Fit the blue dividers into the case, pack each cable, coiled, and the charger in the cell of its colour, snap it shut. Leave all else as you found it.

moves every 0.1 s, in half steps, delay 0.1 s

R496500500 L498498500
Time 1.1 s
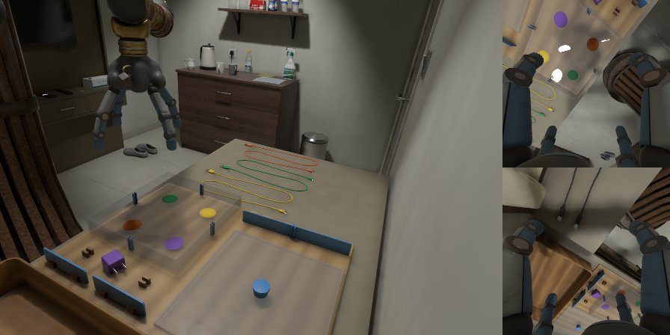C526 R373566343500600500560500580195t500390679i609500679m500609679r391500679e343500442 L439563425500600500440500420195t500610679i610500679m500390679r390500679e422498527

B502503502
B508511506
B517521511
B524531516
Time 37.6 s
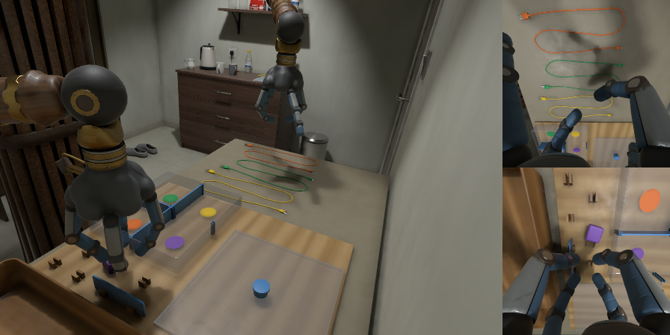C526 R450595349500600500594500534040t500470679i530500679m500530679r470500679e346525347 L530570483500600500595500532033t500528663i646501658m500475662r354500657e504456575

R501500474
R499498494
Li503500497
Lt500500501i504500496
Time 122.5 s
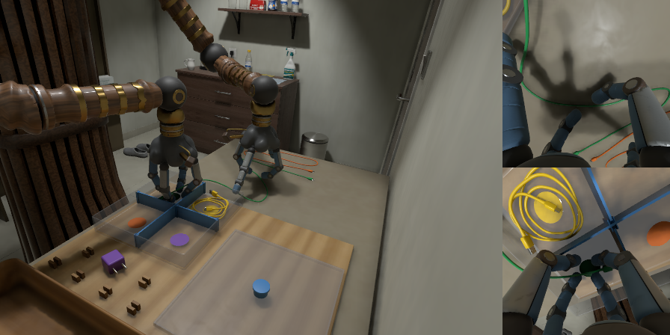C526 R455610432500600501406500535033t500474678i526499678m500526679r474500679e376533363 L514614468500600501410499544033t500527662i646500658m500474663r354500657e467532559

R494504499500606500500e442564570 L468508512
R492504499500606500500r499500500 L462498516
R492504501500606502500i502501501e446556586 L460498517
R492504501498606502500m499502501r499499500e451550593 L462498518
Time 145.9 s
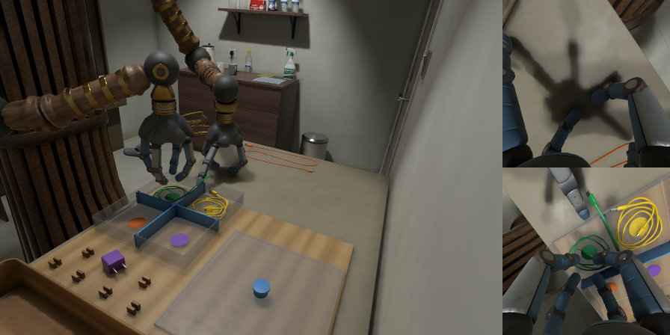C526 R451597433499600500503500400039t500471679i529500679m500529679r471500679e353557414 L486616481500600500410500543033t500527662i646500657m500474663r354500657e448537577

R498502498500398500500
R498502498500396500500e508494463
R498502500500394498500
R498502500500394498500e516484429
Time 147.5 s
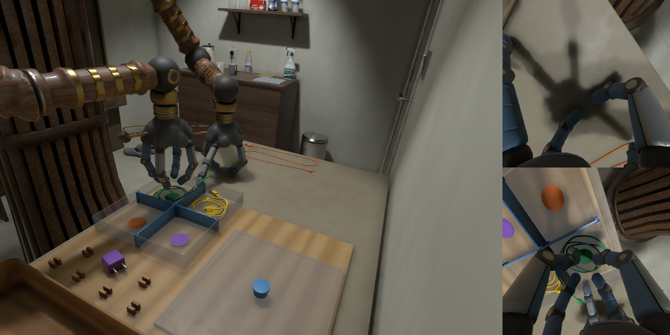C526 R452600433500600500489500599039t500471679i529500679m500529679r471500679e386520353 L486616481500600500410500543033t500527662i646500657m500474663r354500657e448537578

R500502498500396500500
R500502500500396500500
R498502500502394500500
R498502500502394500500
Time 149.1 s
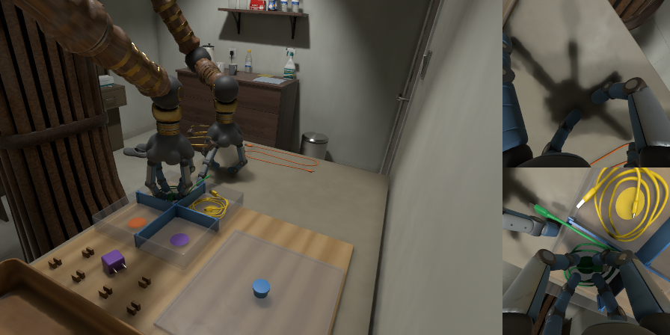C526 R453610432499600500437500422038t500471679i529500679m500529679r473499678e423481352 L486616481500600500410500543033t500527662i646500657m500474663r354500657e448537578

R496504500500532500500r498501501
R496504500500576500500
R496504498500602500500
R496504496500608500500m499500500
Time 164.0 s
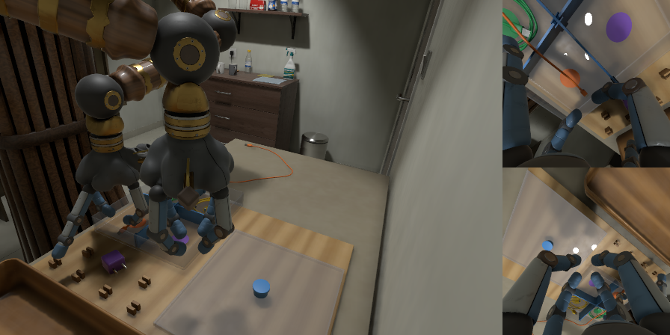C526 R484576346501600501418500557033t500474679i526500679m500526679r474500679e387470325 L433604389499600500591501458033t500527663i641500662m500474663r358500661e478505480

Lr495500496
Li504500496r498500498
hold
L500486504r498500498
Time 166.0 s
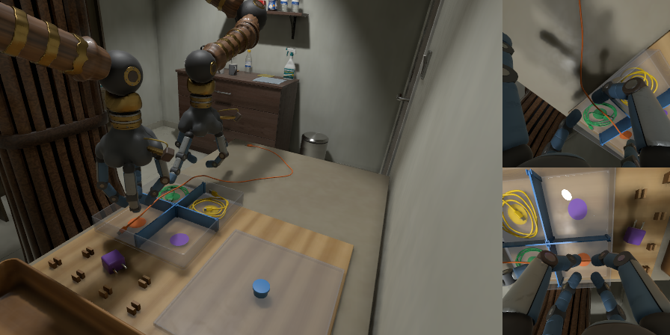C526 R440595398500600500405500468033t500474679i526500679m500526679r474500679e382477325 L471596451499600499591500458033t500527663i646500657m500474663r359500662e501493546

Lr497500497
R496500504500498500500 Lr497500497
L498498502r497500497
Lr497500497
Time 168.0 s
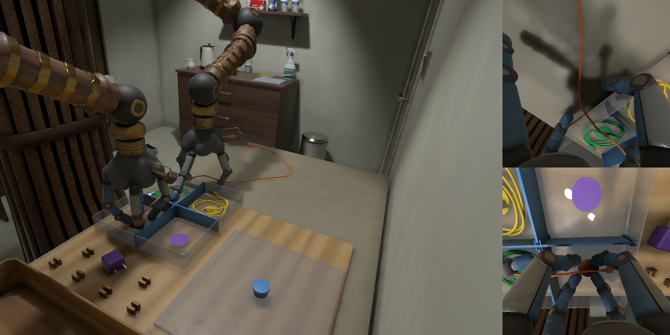C526 R441610401500600501402500479032t500475679i526500678m500526679r474500679e383489330 L473611451499600500591501458087t500553679i646500657m500446678r356500659e498500544

R494504499500604500500e422582515 L496500502
R494504497498608500500 L496498502
R494504499498608500500 L496498502
R494504499500608500500t500498501m499501501e429582540
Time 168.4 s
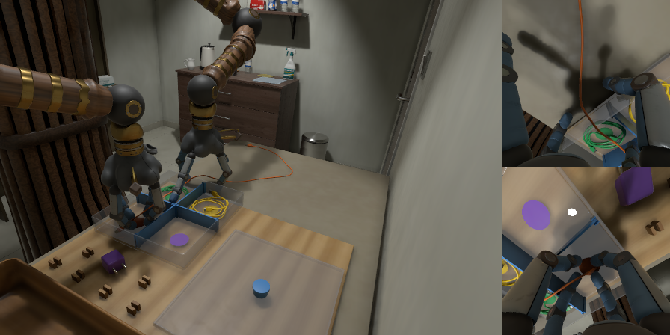C526 R440610400501600501416500555031t500475678i525499678m501525678r474500679e366506334 L472612451500600500591500458090t500555679i646500657m500445679r356500659e498500544

R494502501500608500500
R494502499500608502500
R496504500500608502500t500498501i502501501m499502501e440580565
R496504500498608500500
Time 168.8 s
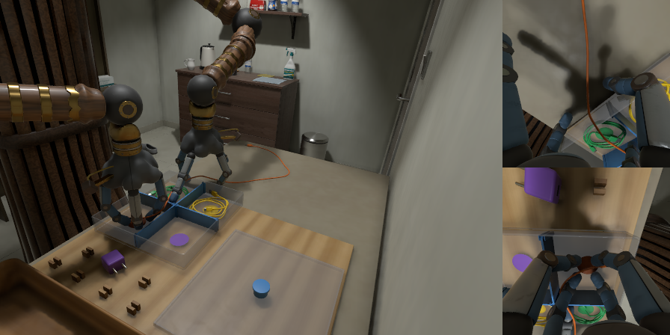C526 R439610400501600501482499598031t500475678i526500679m500526679r474500679e351522346 L472612451500600500591500458090t500555679i646500657m500445679r356500659e498500544

R496504502498608500500
R498504502500606500500e456572585
R498504500500608502500t500498501
R498504500500608502500t500497501
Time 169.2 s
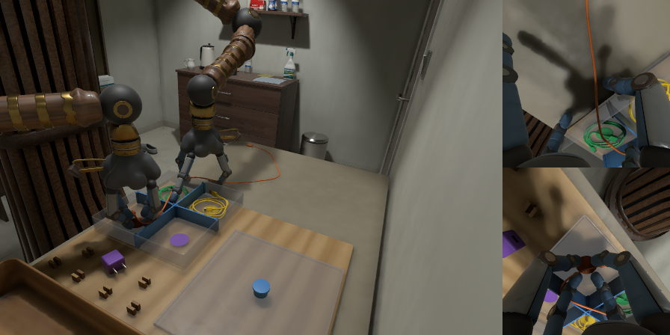C526 R439610400500600500558500581032t500474679i526500679m500526679r475501678e341538363 L472612451500600500591500458090t500555679i646500657m500445679r356500659e498500544

R498504500498608500500m499502500e474558600
R498502500498608500500i501501501
R498502502500608500500
R500502502500608500500e495538594
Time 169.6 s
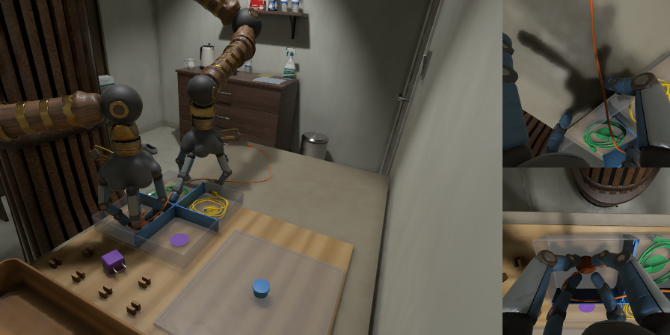C526 R439610400500600500599500514034t500473679i526500679m499527679r474500679e336548383 L472612451500600500591500458090t500555679i646500657m500445679r356500659e498500544

R500502500498608502500m500499500
R500502500498608502500e503524577
R498502500498608500500t500499501
R498502498498608500500 Lr497500497
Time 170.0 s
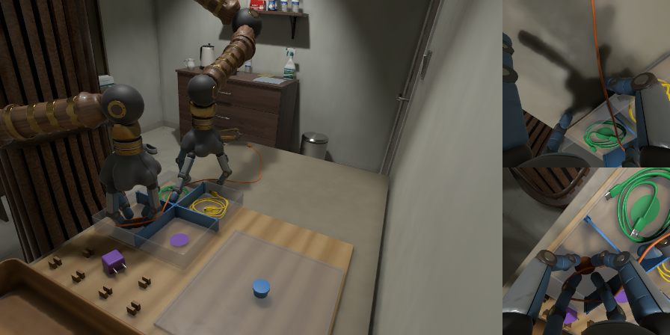C526 R439610400500600500579500438033t500473679i526500679m500526679r474500679e336553399 L472612451500600500591500458090t500555679i646500657m500445679r356500659e498500544

R498502498500604500500t500500501
R498502500500600500500
R498502500500598500500m500501501r499500501
R498502500500596502500
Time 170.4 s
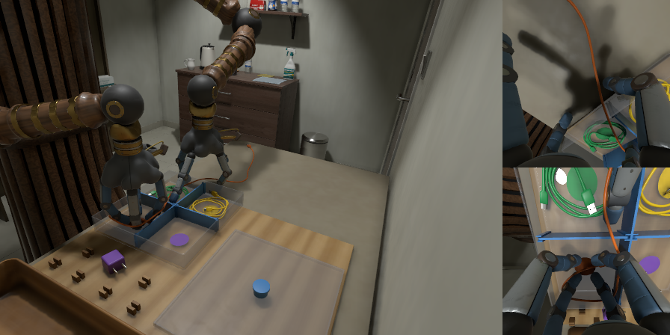C526 R439610400500600500515501401032t500474679i526500679m500526679r474500679e336555405 L472612451500600500591500458090t500555679i646500657m500445679r356500659e498500544

R496502498500594502500i502502501 Lr496500496
R496504498498594500500t500499500r500499500
R496504498498594500500 Lr495500495
R496504498500594500500 Lr496500496
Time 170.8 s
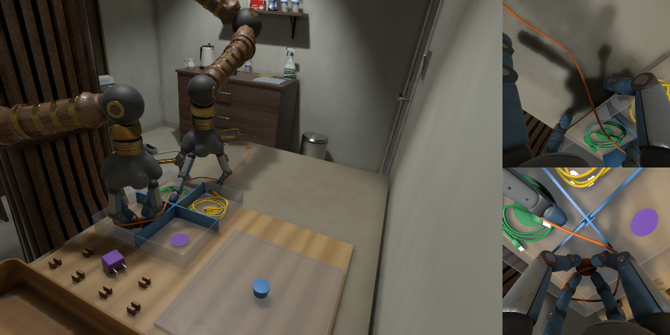C526 R439610400500600500447500415032t500474679i526500679m500526679r474500679e336555405 L472612451500600500591500459090t500555679i646500657m500445679r355500659e498500544

R496502498500594500500 Lr497500497
R496502498500594502500m500502500 Lr498500498
R496502500500594500500i503501500
R496502500500556500500e502498486
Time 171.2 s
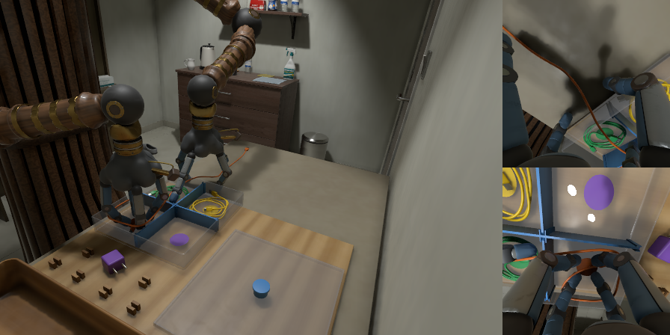C526 R439610400500600501408500461033t500473679i526501679m500526679r474500679e336555405 L472612451500600500591500458090t500555679i646500657m500445679r355500659e498500544

R496502498500488500500
R496500498500442500500t500499500i502500501m499501500
R496496498500428500500i501499501
R496486500500436500500m499500500r500501500
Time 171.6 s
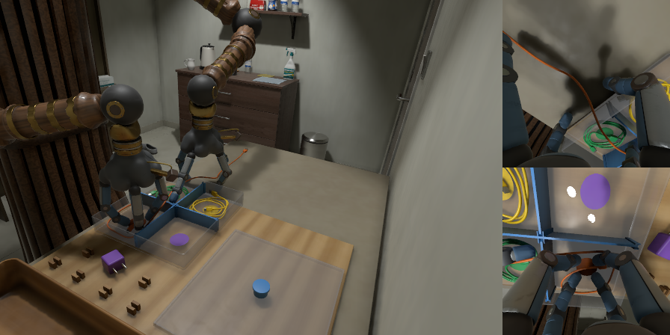C526 R439610400500600500417500445035t500473679i528501679m500527679r474499679e336553397 L472612451500600500591500458090t500555679i646500657m500445679r355500659e498500544

R498470500500454500500t500501500i499499500m500499500e511488459
R498456500500470500500i498499499e514484451
R498450502500478500500e516482450
R498452500500482500500e517486458
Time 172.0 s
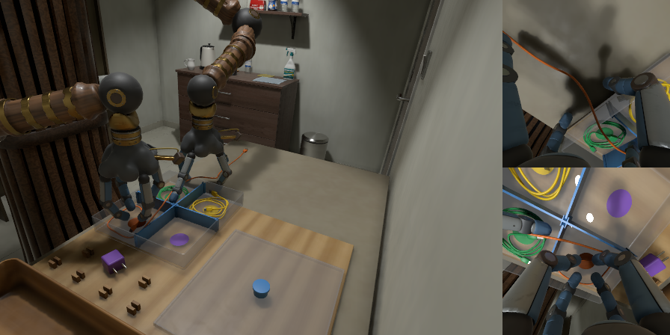C526 R439602400500600500435500424033t500474679i527500679m500527679r474500679e337550387 L472612451500600500591500458090t500555679i646500657m500445679r355500659e498500544

R498462500500482500500i499500500e515490474
R498476500500486500500
R498490502
hold
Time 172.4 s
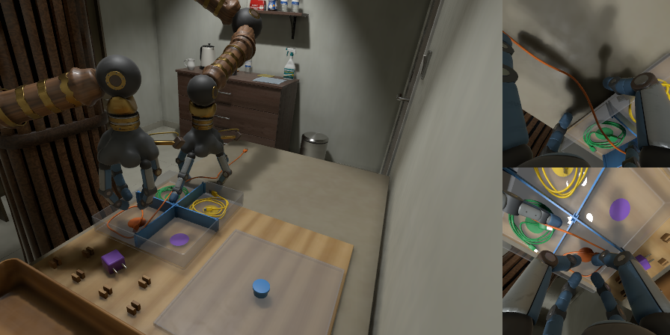C526 R439596400499600500443500418033t500474679i527500679m500526679r474500679e339548383 L472612451500600500591500458090t500555679i646500657m500445679r355500659e498500544

hold
hold
hold
R498500502
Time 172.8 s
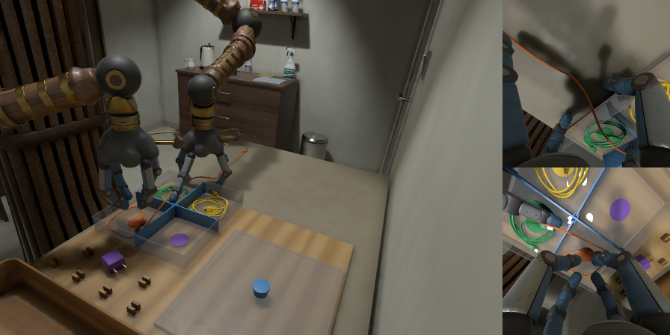C526 R439596400499600500442500418033t500474679i526500679m500526679r474500679e339548383 L472612451500600500591500458090t500555679i646500657m500445679r355500659e498500544

hold
hold
hold
R498500502500492500500
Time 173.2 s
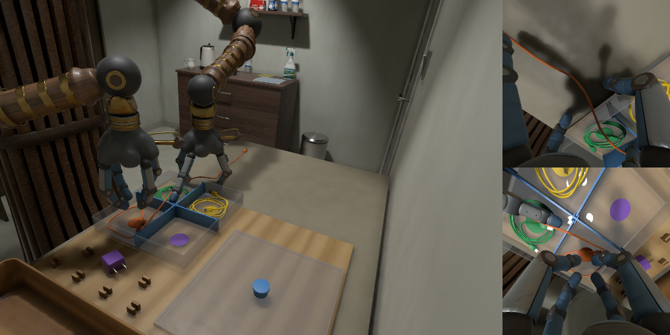C526 R439596400499600500442500418033t500474679i526500679m500526679r474500679e339548383 L472612451500600500591500458090t500555679i646500657m500445679r355500659e498500544

R498500502500454500500
R498502502500414500500
R498502502502396500500
R498502502502392500500
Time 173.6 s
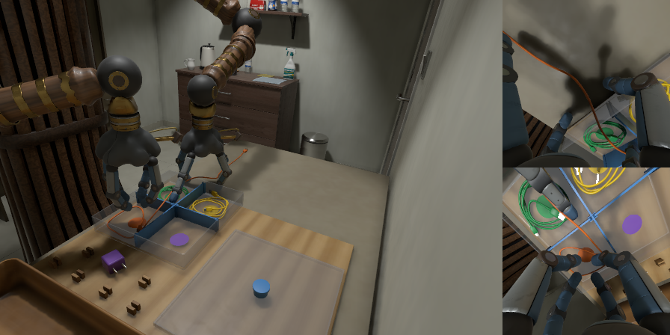C526 R439597400499600499493499400033t500474679i526500679m500526679r474500679e341541369 L472612451500600500591500458090t500555679i646500657m500445679r355500659e498500544

R498502502502392500500e534432401
R498502502502392500500
R500502502502392500500
R500502502502392500500
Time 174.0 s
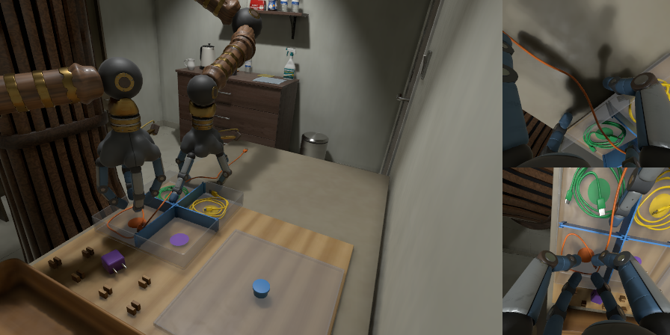C526 R439597400499600499560500420033t500474679i526500679m500526679r474500679e347530353 L472612451500600500591500458090t500555679i646500657m500445679r355500659e498500544

R498502502502392500500
R498502502502392500500e556418436
R498500502502392500500
R498500502502392500500
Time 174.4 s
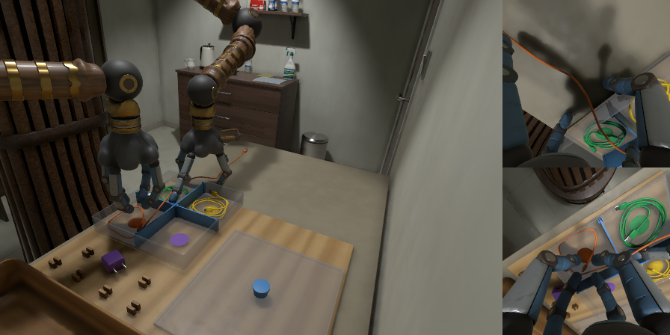C526 R439598401500600499600500501033t500474679i526500679m500526679r474500679e361509335 L472612451500600500591500458090t500555679i646500657m500445679r355500659e498500544

R500502504502394500500
R500502502500394500500e566420469
R498502502500392500500
R498500502502392500500
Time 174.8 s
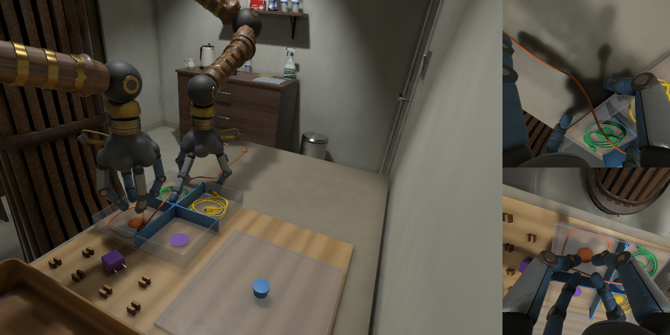C526 R439599401500600499568500574033t500474679i526500679m500526679r474500679e375491329 L472612451500600500591500458090t500555679i646500657m500445679r355500659e498500544

R500500504502392500500
R500502502500392500500e575422499
R500502502500394500500
R500500502500394500500
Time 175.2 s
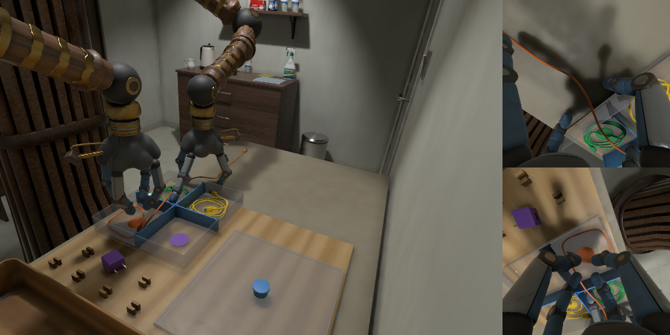C526 R439600401501600500492500600033t500474679i526500679m500526679r474500679e390475328 L472612451500600500591500458090t500555679i646500657m500445679r355500659e498500544

R498500502500392500500
R498502502500392502500
R500502502500394502500e579428533
R500500504500394500500
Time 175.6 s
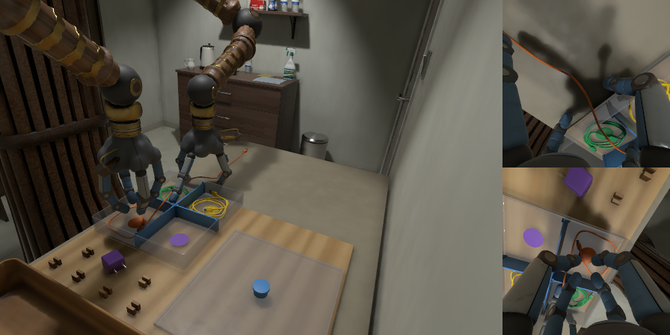C526 R439600401500600500422500562033t500474679i526500679m500526679r474500679e406460333 L472612451500600500591500458090t500555679i646500657m500445679r355500659e498500544

R500500504500394500500
R498502502500396500500
R498500502500402500500e542468533
R498500502500406502500e515492512
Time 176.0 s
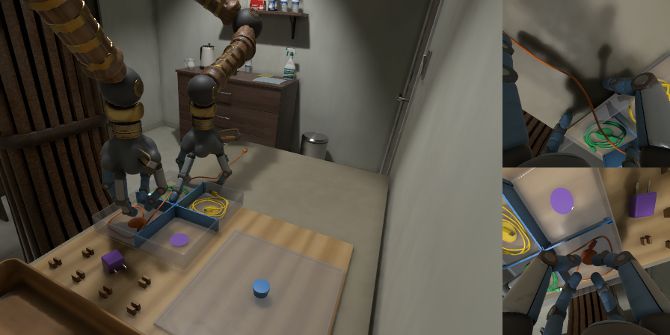C526 R440601402501600500401501489033t500474679i526500679m500526679r474500679e419449341 L472612451500600500591500458090t500555679i646500657m500445679r355500659e498500544

R496506500500406502500e504504502
R498510500500406500500e500512500
R498518500500422500500e496522498
R498530500500458500500e494534497
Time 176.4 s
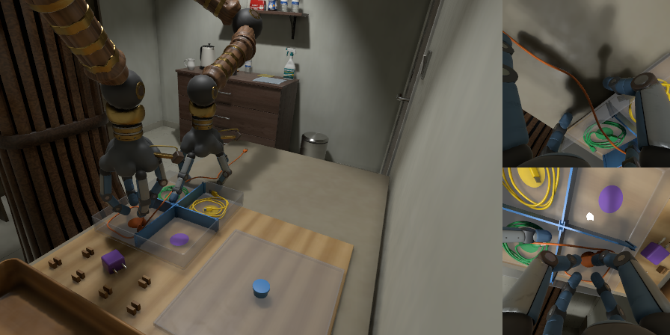C526 R440603402499600500429500429033t500474679i526500679m500526679r474500679e419451341 L472612451500600500591500458090t500555679i646500657m500445679r355500659e498500544

R498534502e492540497
R498530502e494536499
R498522502e496524500
R498512502e500514502
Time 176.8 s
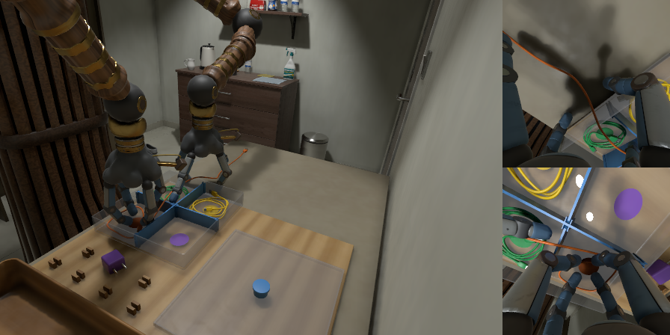C526 R440610402499600500433500426033t500474679i526500679m500526679r474500679e417459341 L472612451500600500591500458090t500555679i646500657m500445679r355500659e498500544

R498504500500516500500e485516490
R496504498500558500500
R495504495500594500500
R495504495500608500500
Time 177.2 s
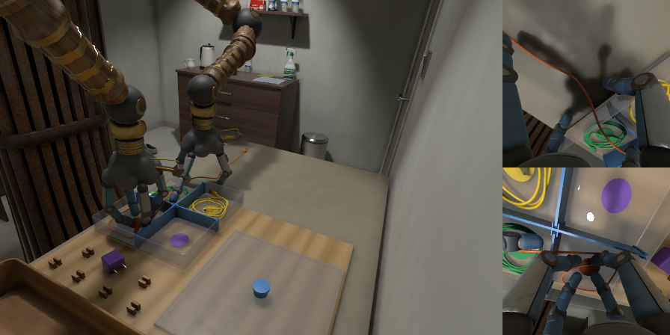C526 R439610402500600501410500456032t500475679i526499678m500526679r474500679e408466335 L472612451500600500591500458090t500555679i646500657m500445679r355500659e498500544

R496504496500610500500t500498500
R496504496498612500500
R495504495498612500500t500498501i502501501r499499500
R494504497500610500500
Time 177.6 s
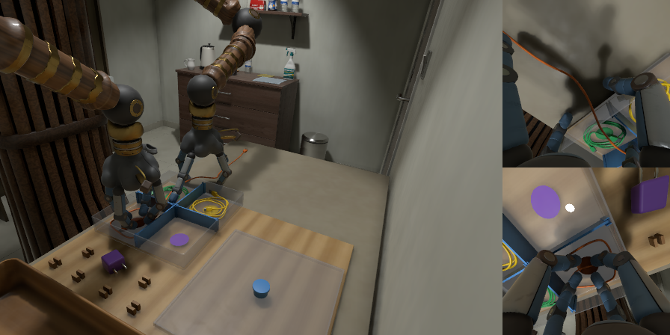C526 R439610401500600501407500537033t500474678i525499678m500526679r474501679e390481330 L472612451500600500591500458090t500555679i646500657m500445679r355500659e498500544

R496504498500610500500m500501501
R495504495498610500500
R495504495498610500500
R498504500500610500500i503501501
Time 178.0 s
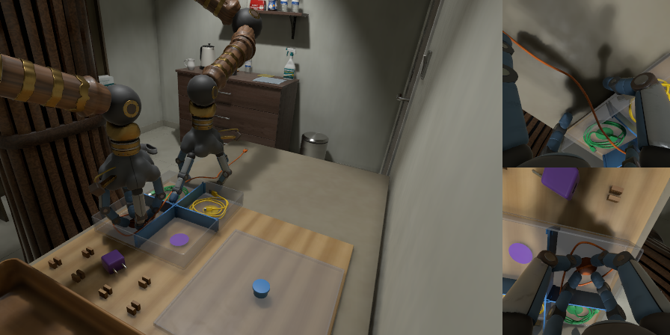C526 R438610400501600500454500589032t500474679i525500678m501526679r474500679e376494330 L472612451500600500591500458090t500555679i646500657m500445679r355500659e498500544

R498504502500610500500t500498501
R498504502500610500500i503502501
R498504502500610500500
R498504502500610500500
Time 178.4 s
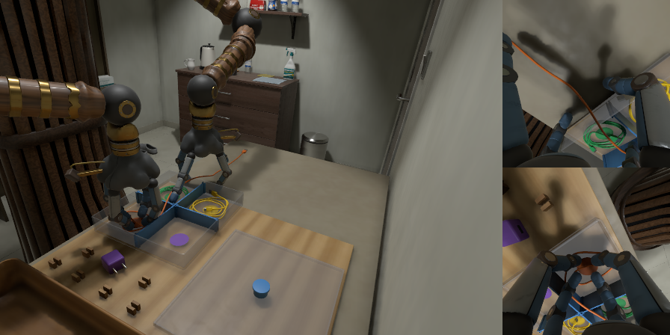C526 R438610399501600500543499590032t500474679i526500679m501526679r474500679e356515340 L472612451500600500591500458090t500555679i646500657m500445679r355500659e498500544

R498504502500610500500m499501500
R498504502498610500500
R500504504498610500500e454580587
R500504504500610500500m499501500
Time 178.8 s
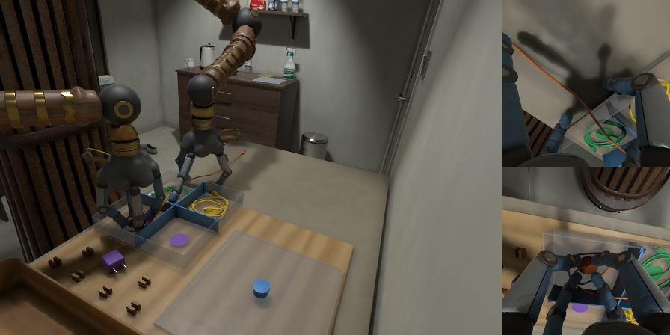C526 R438610400500600500595500530032t500474679i527500679m500526679r474500679e344532356 L472612451500600500591500458090t500555679i646500657m500445679r355500659e498500544

R500504502500610500500r500500501
R498504502498610500500i501500502
R498502502498610500500t500497502m499501501
R500504500498610500500e484550603
